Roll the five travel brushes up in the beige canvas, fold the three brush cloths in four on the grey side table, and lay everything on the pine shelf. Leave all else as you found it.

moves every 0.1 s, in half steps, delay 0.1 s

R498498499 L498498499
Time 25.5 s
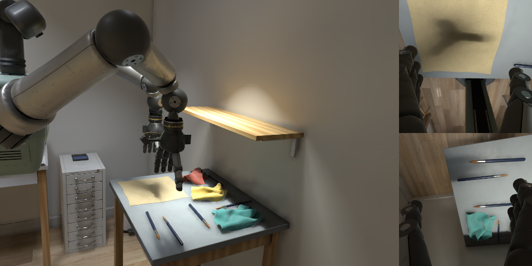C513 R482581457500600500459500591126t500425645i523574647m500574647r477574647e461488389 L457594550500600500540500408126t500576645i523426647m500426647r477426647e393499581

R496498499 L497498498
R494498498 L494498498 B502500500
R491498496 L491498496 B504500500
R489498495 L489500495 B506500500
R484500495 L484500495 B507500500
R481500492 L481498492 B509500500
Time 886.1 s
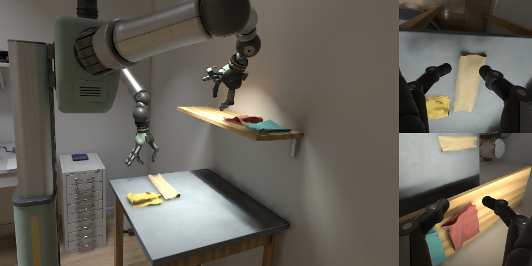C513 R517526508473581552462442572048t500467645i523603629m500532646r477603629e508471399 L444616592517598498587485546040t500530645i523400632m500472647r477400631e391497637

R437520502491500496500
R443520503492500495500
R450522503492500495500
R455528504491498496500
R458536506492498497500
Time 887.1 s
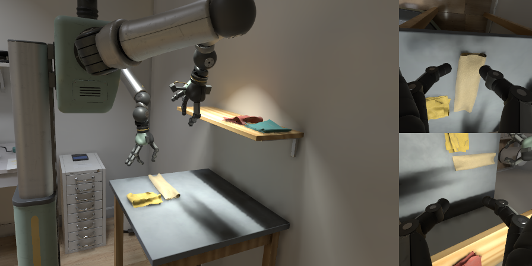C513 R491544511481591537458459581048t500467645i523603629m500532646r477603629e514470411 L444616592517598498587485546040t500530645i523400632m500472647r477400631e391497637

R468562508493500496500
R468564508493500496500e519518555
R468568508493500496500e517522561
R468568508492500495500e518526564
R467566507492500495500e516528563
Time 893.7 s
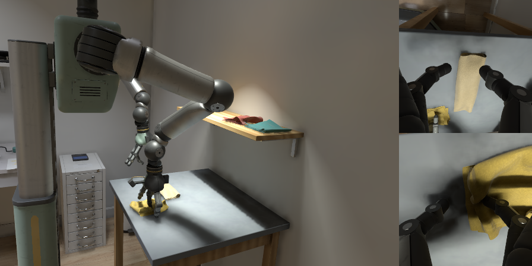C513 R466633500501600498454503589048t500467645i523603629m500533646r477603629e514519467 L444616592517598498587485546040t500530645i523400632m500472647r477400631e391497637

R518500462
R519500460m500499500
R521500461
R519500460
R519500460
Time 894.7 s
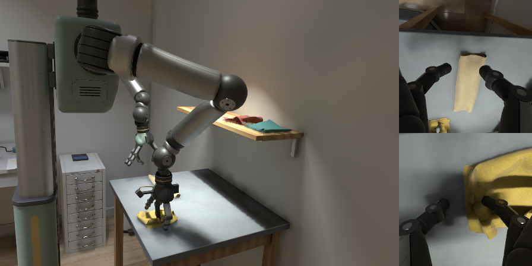C513 R476633480501600498454503589047t500467645i523603629m500532646r477603629e520514443 L444616592517598498587485547040t500530645i523400632m500472647r477400631e391497636

R518500462
R518500462
R516500460
R517500463
R517500463m500500501
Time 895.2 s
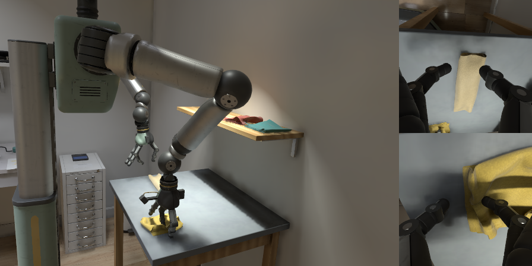C513 R482633470501600498454502589047t500467645i523603629m500531646r477603629e520511431 L444616592517598498587485547040t500530645i523400632m500472647r477400631e391497637

R517500463
R516500465
R516500468
R515502469
R514502471
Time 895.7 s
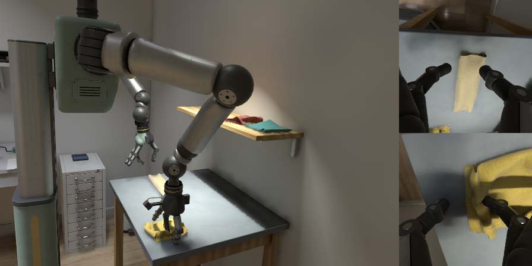C513 R486633461501600498454502589048t500467645i523603629m500532647r477603629e518508419 L444616592517598498587485547040t500530645i523400632m500472647r477400631e391497637

R513500470
R511500472m500499500
R510500473
R510502478
R509500479
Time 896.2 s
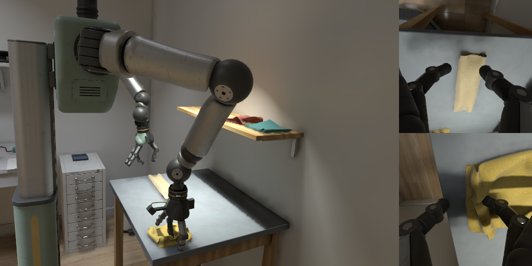C513 R490633454501600498454502589048t500467645i523603629m500532647r477603629e516505411 L444616592517598498587485546040t500530645i523400632m500472647r477400631e391497636

R505500484
hold
R499500497
hold
hold
R501500496
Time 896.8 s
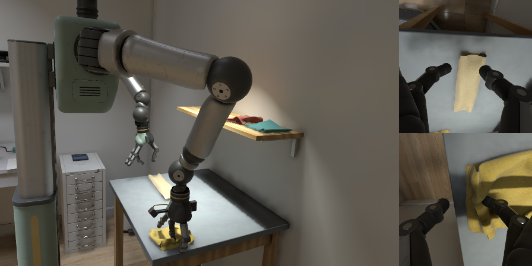C513 R492633451501600498454502589048t500467645i523603629m500532647r477603629e514504407 L444616592517598498587485546040t500530645i523400632m500472647r477400631e391497637

R502502489
R505502484m500499499
R508500481
R510500478
R511500479
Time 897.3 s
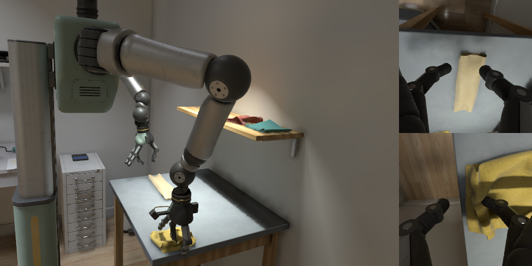C513 R493633448501600498454502589047t500467645i523603629m500531646r477603629e513504405 L444616592517598498587485546040t500530645i523400632m500472647r477400631e391497637

R511500476
R511500476m500500501
R510500478
R509500479
R508500481m500500501
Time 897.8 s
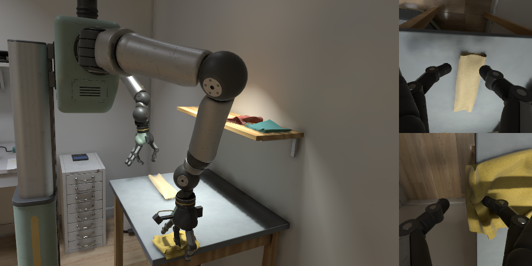C513 R496633442501600498454502589048t500467645i523603629m500532646r477603629e510502398 L444616592517598498587485546040t500530645i523400632m500472647r477400631e391497636

R507502483497500501500
R503502488
hold
Rm500499500
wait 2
R499500497505500503500t500496500m500503500
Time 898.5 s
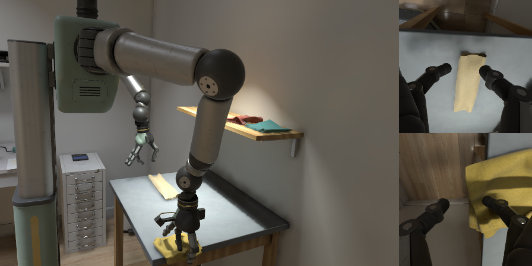C513 R498633439501600498454502589048t500467645i523603629m500532647r477603629e508502395 L444616592517598498587485547040t500530645i523400632m500472647r477400631e391497637

R498498496511500505500t500494500m500507500e475500462
R498498496519500508500t500494500m500508500e460502445
R496496495524500511500m500505500e450506441
R498496496523500513500m500501500e453506448
R501498496523500513500
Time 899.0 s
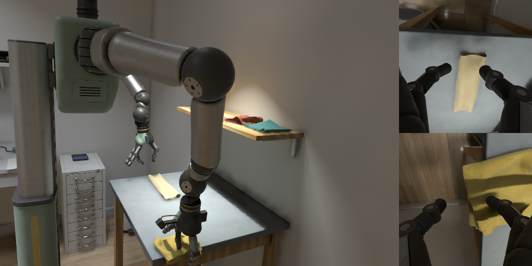C513 R497633439495599510454488588059t500462645i523603629m500539647r477603629e500502385 L444616592517598498587485546040t500530645i523400632m500472647r477400631e391497637

R499502497524500511500e466508468
R500502500526500512500
R499502497525500514500e478514483
R499502497525502514500
R497504498526502512500e487512491
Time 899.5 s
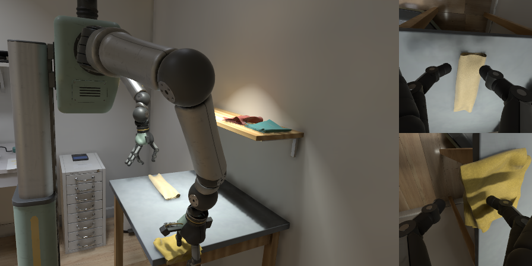C513 R498633439483593532456463582060t500461645i523603629m500538647r477603629e491504376 L444616592517598498587485547040t500530645i523400632m500472647r477400631e391497637

R500504500524500511500
R498504499523500513500e496518499
R499502502526500512500
R497504498526500512500
R498504499523500513500
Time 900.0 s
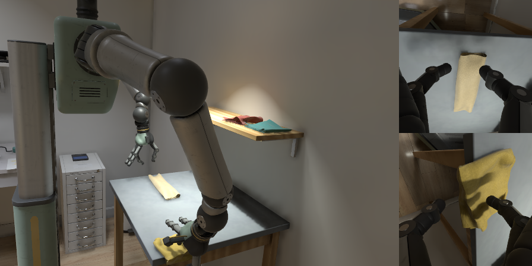C513 R498634439473581553462441571060t500461645i523603629m500538647r477603629e489508375 L444616592517598498587485546040t500530645i523400632m500472647r477400631e391497637

R496504502523500513500
R498504503524500511500
R498504503524502511500
R497504505523502513500
R495504504523500513500
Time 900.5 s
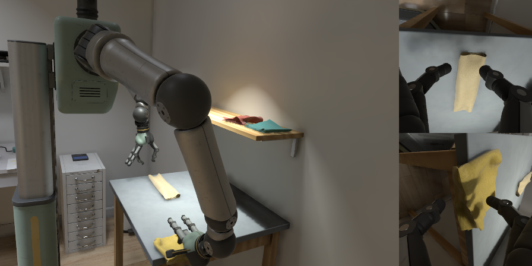C513 R497635440464563569470422556060t500461645i523603629m500538647r477603629e491515379 L444616592517598498587485546040t500530645i523400632m500472647r477400631e391497637

R495504504526500512500
R495504504524500511500
R495502504518500509500
R497500505514502507500
R498500503511502505500
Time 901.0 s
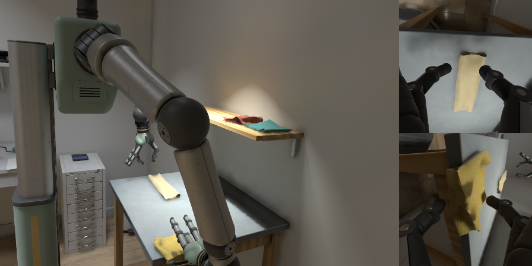C513 R497636441458544579479410539060t500461645i523603629m500538647r477603629e492526384 L444616592517598498587485546040t500530645i523400632m500472647r477400631e391497637

hold
R497500501502500501500
hold
hold
hold
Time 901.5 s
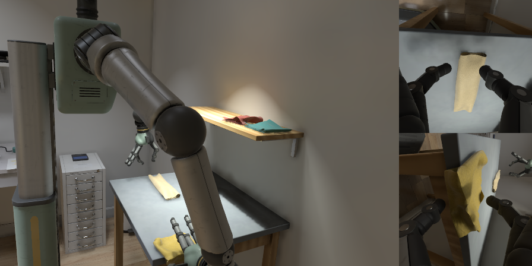C513 R496636442457538582482407533060t500461645i523603629m500538647r477603629e490530385 L444616592517598498587485546040t500530645i523400632m500472647r477400631e391497637

hold
hold
R499498502
hold
R497498501
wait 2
R499500502503500502500t500502500m500498500
R499502502509500504500t500505500m500495500
R498504503511500505500
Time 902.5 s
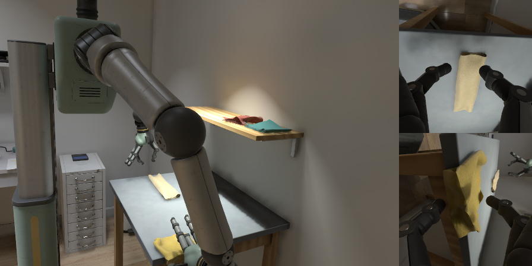C513 R496636442457535583484406531059t500461645i523603629m500538647r477603629e490530385 L444616592517598498587485546040t500530645i523400632m500472647r477400631e391497637

R497502501508500505500t500505500m500495500
R497500501505500503500t500505500m500495500
Rt500505500m500495500
Rt500505500m500495500
Rt500505500m500495500
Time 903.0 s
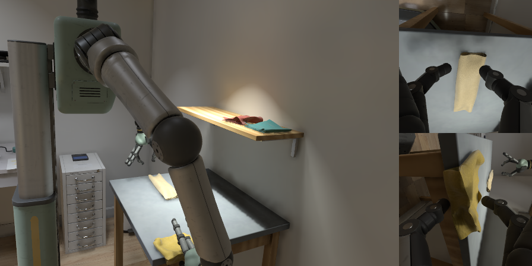C513 R496636442456530585486404526045t500468645i523603629m500531647r477603629e489535388 L444616592517598498587485546040t500530645i523400632m500472647r477400631e391497637

Rt500505500m500495500
Rt500505500m500495500
Rt500505500m500495500
Rt500505500m500495500
Rt500505500m500495500
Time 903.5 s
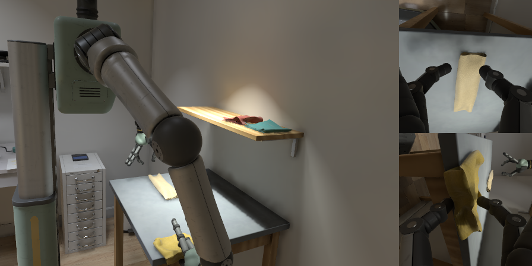C513 R496636442456530585486404526032t500474645i523603629m500524647r477603629e489535388 L444616592517598498587485546040t500530645i523400632m500472647r477400631e391497637

Rt500505500m500495500
Rt500505500m500495500
Rt500505500m500495500
Rt500505500m500495500
Rt500505500m500495500
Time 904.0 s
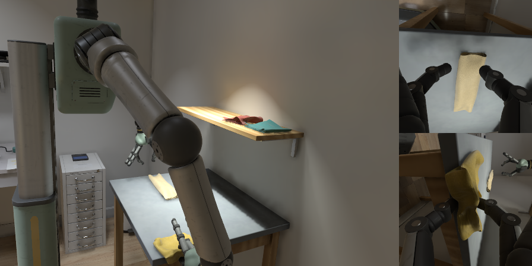C513 R496636442456530585486404526018t500481645i523603629m500517647r477603629e489535388 L444616592517598498587485546040t500530645i523400632m500472647r477400631e391497637

Rt500505500m500495500
Rt500505500m500494500
Rt500505500m500494500
Rt500506499m500493499
Rt500506499m500493499
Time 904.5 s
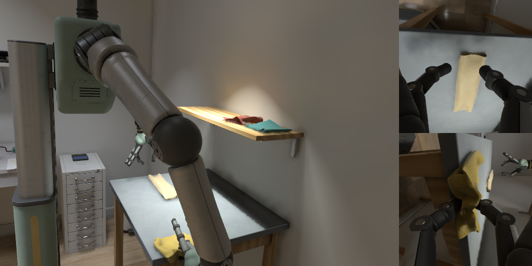C513 R496636442456530585486404526007t500486645i523603629m500511648r477603629e489535388 L444616592517598498587485546040t500530645i523400632m500472647r477400631e391497637

Rt500506499m500493499
Rt500506500m500493499
Rm500497499
Rt500506497i500499501m500490495
Rt500516492i500495504m500474486r500495504
Rt500524485i500494505m500462475r500494505
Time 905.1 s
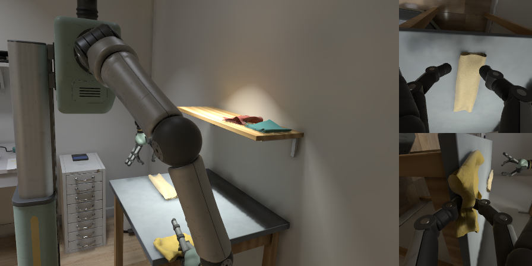C513 R496636442456530585486404526002t500490646i523603629m500509648r477603629e489535388 L444616592517598498587485546040t500530645i523400632m500472647r477400631e391497637

Rt500527484i500494505m500459472r500494505
Ri500494505r500494505
Ri500494505r500494505
R497498501i500493505r500493505
R498490503497500498500i500493504r500493504
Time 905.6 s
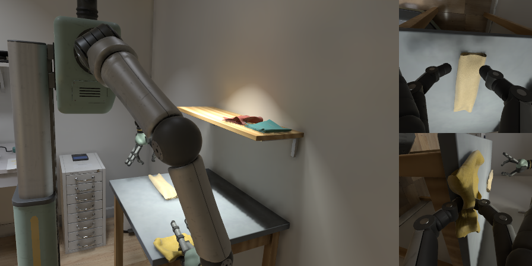C513 R496636442456530585486404526000t500490645i523594636m500508647r477594636e489535388 L444616592517598498587485546040t500530645i523400632m500472647r477400631e391497637

R497478505493500496500i500494504r500493504
R496466509487500494500i500494504r500493504
R494458513486500493500i500493504r500493504
R492456516484500492500i500496502r500493504
R489458517484500492500r500494503
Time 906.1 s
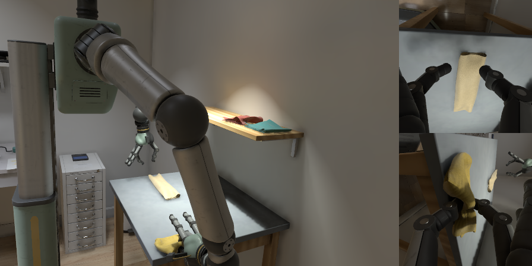C513 R496630444457538582482407534000t500490645i523585642m500508647r477584642e491524382 L444616592517598498587485546040t500530645i523400632m500472647r477400631e391497637

R492458519484500492500i500498501
R491460521484500492500i500497501r500497501
R492460523484498492500
R494460524484498492500
R495462526486500493500i500497501
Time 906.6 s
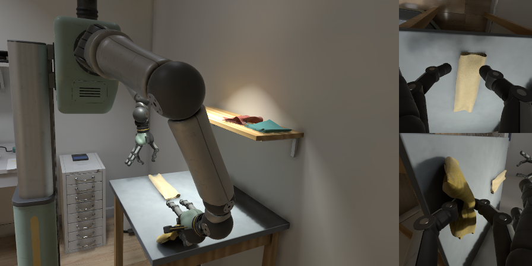C513 R493618450462555574475416549000t500490645i523580644m500508647r477578645e488509375 L444616592517598498587485546040t500530645i523400632m500472647r477400631e391497637

R494462527486500493500
R493464529486498493500
R495466530487498491500
R497464534487500491500
R496466536486500493500
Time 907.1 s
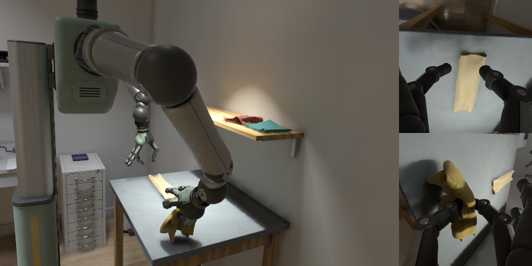C513 R492609458466567566468426559000t500490645i523578645m500508647r477578645e484503370 L444616592517598498587485546040t500530645i523400632m500472647r477400631e391497637

R496468536487500494500
R496468538487500494500
R499470535489500495500
R498474532492500495500
R498480525493500496500
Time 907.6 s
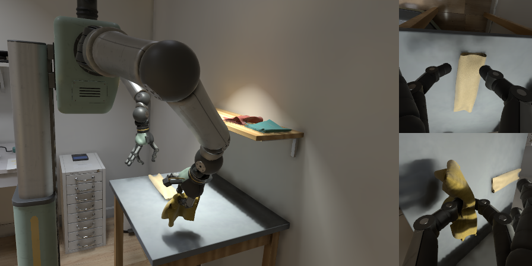C513 R492601467470576557465435568000t500490645i523578645m500508647r477578645e485501371 L444616592517598498587485546040t500530645i523400632m500472647r477400631e391497637

R498486518495500497500
hold
hold
hold
hold
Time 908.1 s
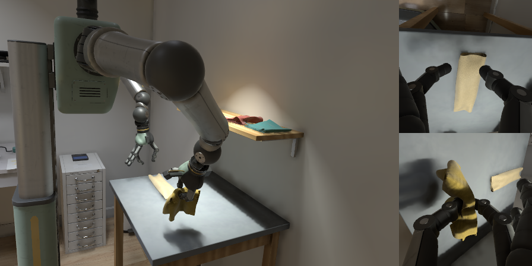C513 R492599471472579555464438570000t500490645i523578645m500508647r477578645e487501372 L444616592517598498587485546040t500530645i523400632m500472647r477400631e391497637

hold
R497498501
hold
hold
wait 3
R501486510
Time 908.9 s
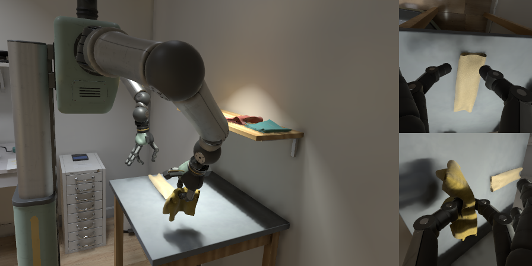C513 R492599471472579555464438570000t500490645i523578645m500508647r477578645e487501372 L444616592517598498587485546040t500530645i523400632m500472647r477400631e391497637

R506472520
R510458533
R511448541e526486519
R513442547
R511444545
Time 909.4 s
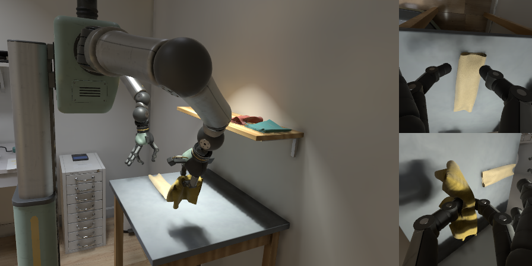C513 R494589478472579555463438570000t500490645i523578645m500508647r477578645e490499375 L444616592517598498587485546040t500530645i523400632m500472647r477400631e391497637

R508442546
R504442545
R505446544
R504444545
R502446544
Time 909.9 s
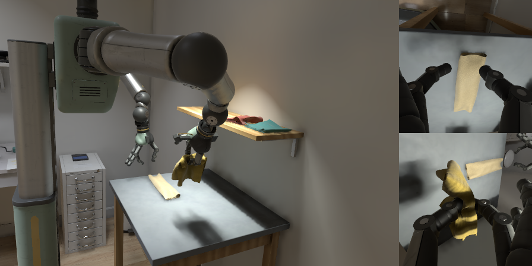C513 R496574491472579555463438570000t500490645i523578645m500508647r477578645e497496381 L444616592517598498587485546040t500530645i523400632m500472647r477400631e391497636

R499444545
R496446543
R494446542
R491446542e526474534
R489444543
